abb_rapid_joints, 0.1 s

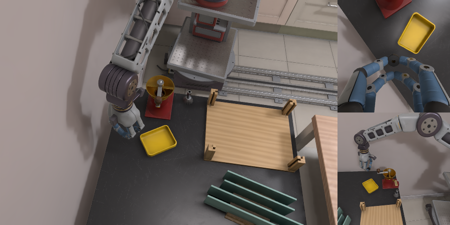R joints 9 62 56 0 62 -82, 1014 -117 120, -1 1 -100, 30 95 0, 20, tips 18 -18 147, 18 18 146, -18 6 143, -18 -5 143. Torso joints 413. Base. Camera 1398 95 929, -52 -11 -85, -29 96 6
MoveAbsJ [9.2,62.3,56.0,0.4,62.1,-81.7], vmax, fine, tool0;
g_MoveTo 20.1;
Set_thumb [18.1,-17.9,146.9];
Set_index [18.4,18.2,146.4];
Set_middle [-18.4,6.1,143.1];
Set_ring [-18.4,-4.9,142.7];
Set_torso [413.1];
Set_base [0.0,0.0,0.0];

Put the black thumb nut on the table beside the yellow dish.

MoveAbsJ [9.5,68.4,51.0,0.6,60.6,-64.3], vmax, fine, tool0;
g_MoveTo 5.5;
Set_thumb [18.2,-0.1,139.8];
Set_index [18.4,-5.8,136.4];
Set_middle [-18.4,-6.5,136.4];
Set_ring [-18.4,7.1,136.7];
